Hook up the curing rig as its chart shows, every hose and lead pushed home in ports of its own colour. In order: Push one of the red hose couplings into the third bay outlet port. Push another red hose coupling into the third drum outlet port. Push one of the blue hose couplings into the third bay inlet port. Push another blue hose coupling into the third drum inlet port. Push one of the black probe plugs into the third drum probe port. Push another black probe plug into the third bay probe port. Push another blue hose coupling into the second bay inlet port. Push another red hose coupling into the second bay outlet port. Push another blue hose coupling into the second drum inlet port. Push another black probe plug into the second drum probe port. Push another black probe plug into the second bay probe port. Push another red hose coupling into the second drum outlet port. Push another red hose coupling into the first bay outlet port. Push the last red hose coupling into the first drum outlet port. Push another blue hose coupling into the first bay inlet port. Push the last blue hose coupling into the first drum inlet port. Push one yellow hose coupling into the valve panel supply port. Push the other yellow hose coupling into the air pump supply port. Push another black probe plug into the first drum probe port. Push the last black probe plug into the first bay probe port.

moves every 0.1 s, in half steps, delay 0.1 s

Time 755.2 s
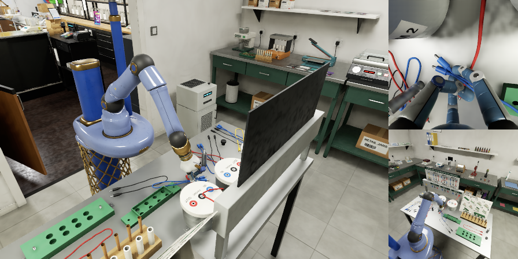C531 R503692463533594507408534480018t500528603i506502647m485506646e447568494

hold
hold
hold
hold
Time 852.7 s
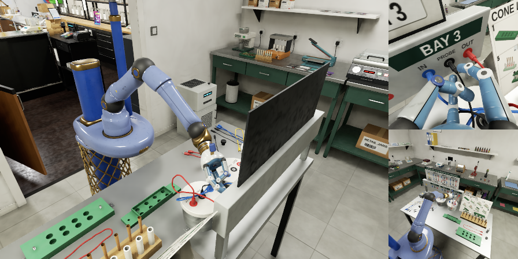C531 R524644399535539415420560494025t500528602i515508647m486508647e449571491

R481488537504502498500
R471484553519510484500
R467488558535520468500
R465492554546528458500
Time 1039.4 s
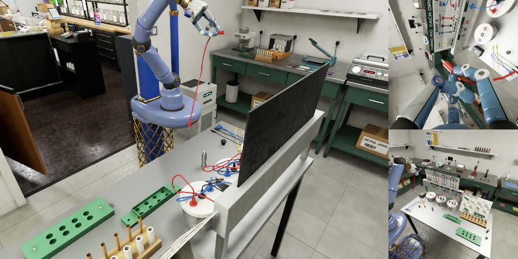C531 R523538516573563472470566569016t500528600i509504643m491504644e435559568

hold
hold
hold
hold
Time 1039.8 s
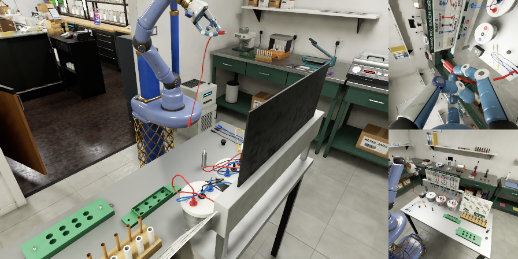C531 R523538516573563472470566569016t500528600i509504643m491504644e435559568

hold
hold
hold
hold
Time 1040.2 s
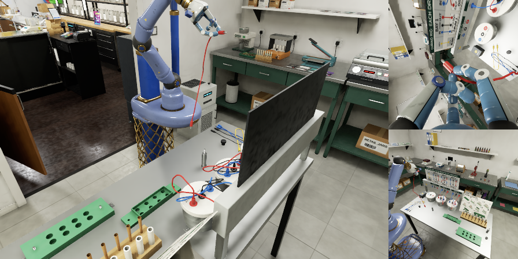C531 R523538516573563472470566569016t500528600i509504643m491504644e435559568

hold
hold
hold
hold
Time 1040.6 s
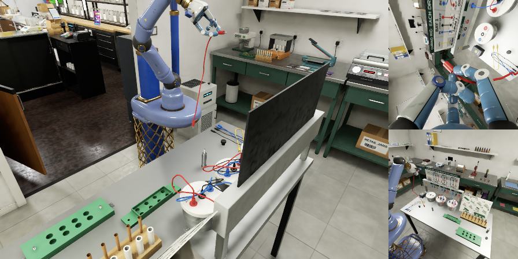C531 R523538516573563472470566569015t500528600i509504643m491504644e435559568

hold
hold
hold
hold
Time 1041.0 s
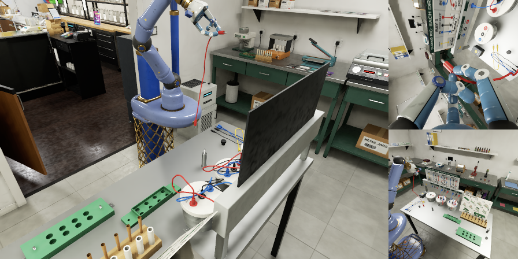C531 R523538516573563472470566569016t500528600i509504643m491504644e435559568

hold
hold
hold
hold
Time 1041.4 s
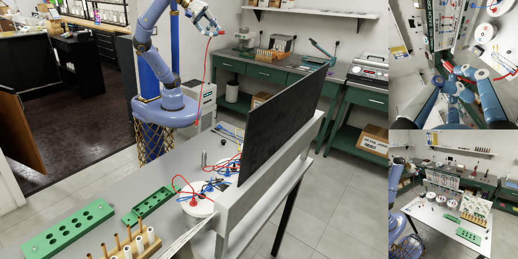C531 R523538516573563472470566569016t500528600i509504643m491504644e435559568

hold
hold
hold
hold
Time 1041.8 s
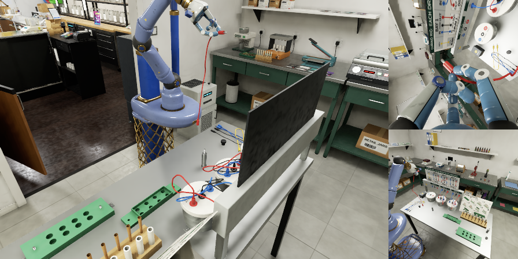C531 R523538516573563472470566569016t500528600i509504643m491504644e435559568

hold
hold
hold
hold
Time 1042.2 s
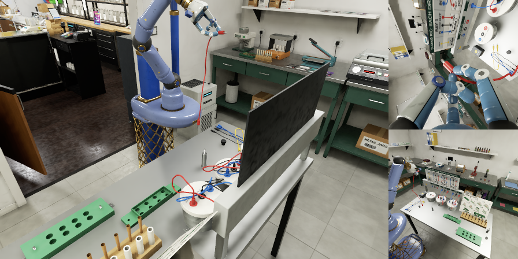C531 R523538516573563472470566569016t500528600i509504643m491504644e435559568

hold
hold
hold
hold
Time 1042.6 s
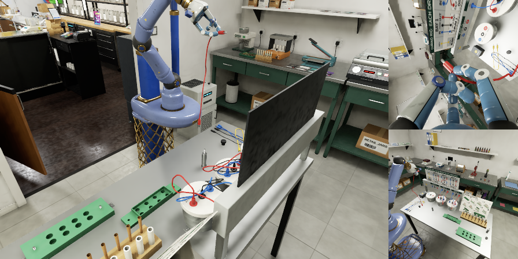C531 R523538516573563472470566569015t500528600i509504643m491504644e435559568

hold
hold
hold
hold
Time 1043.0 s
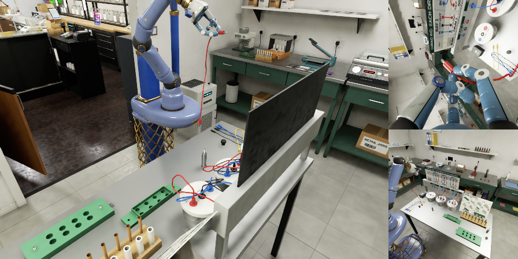C531 R523538516573563472470566569016t500528600i509504643m491504644e435559568

hold
hold
hold
hold
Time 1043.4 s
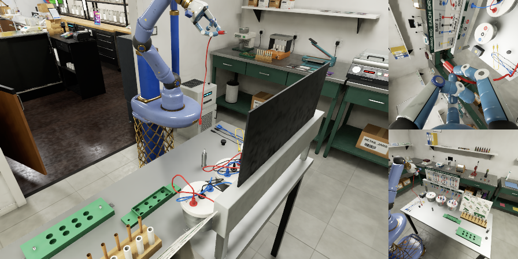C531 R523538516573563472470566569016t500528600i509504643m491504644e435559568

hold
hold
hold
hold
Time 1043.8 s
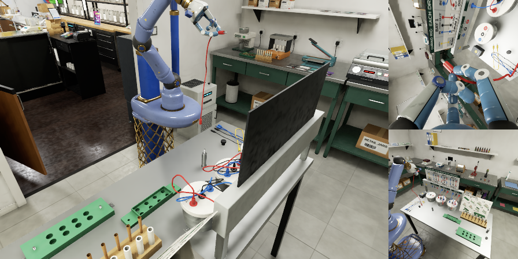C531 R523538516573563472470566569016t500528600i509504643m491504644e435559568

hold
hold
hold
hold
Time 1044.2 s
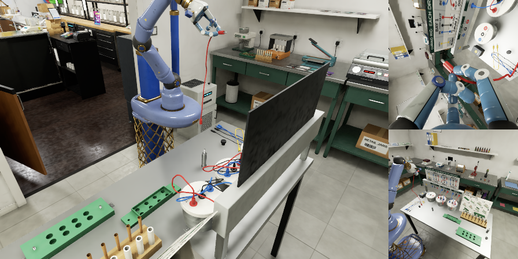C531 R523538516573563472470566569016t500528600i509504643m491504644e435559568

hold
hold
hold
hold
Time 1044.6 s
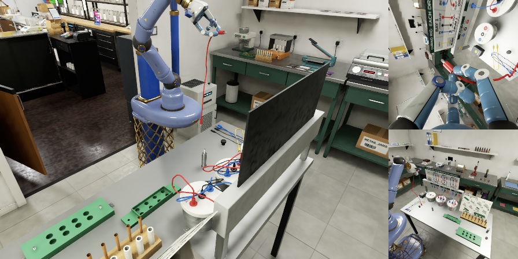C531 R523538516573563472470566569015t500528600i509504643m491504644e435559568

hold
R502518504
R506540508
R508568512497500504500
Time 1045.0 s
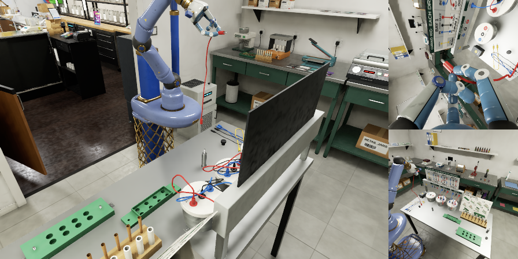C531 R523539516573563472470566569016t500528600i509504643m491504644e434560568

R512590514495500507500
R514604513494500510500
R513606511491500514500
R514606506489498514500
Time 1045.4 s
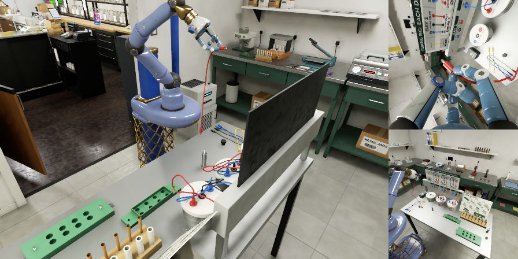C531 R526559519569565469467567567016t500528600i509504643m491504644e422565570

R518606500489498517500
R524606490488500520500e499500498
R531602482486500521500e515492494
R538596474486500521500
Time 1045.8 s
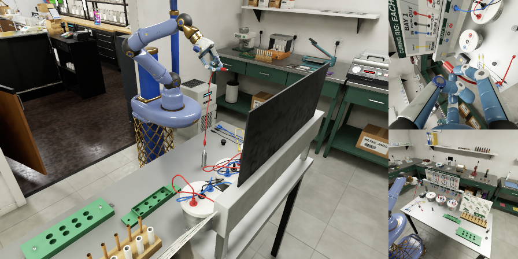C531 R529579518562570464460568561015t500528600i509504643m491504644e421566571

R542590465484500522500
R550586458482500523500
R554582452482500523500
R556578451482500523500e587472480
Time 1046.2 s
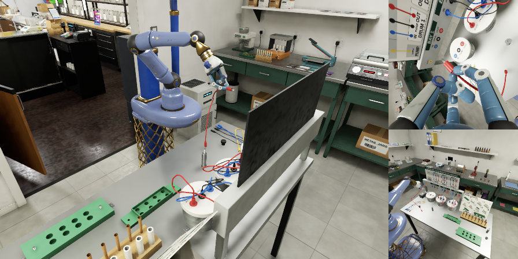C531 R537599511551574457449567554016t500528600i509504643m491504644e430561569

R557576448482500523500e593478475
R557576446481502521500e597488470
R557574446483502520500e597500466
R556574447483500520500e595516458
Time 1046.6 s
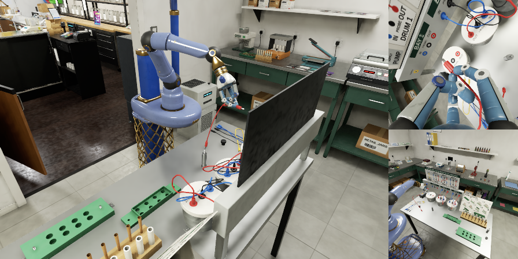C531 R550618499538576447437563545015t500528600i509504643m491504644e454558560

R557572446483500520500e592528451
R560572442484502517500
R562570441486502516500
R565564437487500514500
